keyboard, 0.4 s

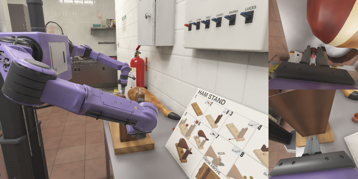R -1 369 683, -16 67 72, 98 0 22, 3. L -104 403 1426, -13 99 -1, 17 1 -99, 22. Base. Camera 469, 0 25 97, 100 1 0

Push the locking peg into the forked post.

R> z4 L> a4 r52 s47 i1 e16 x20
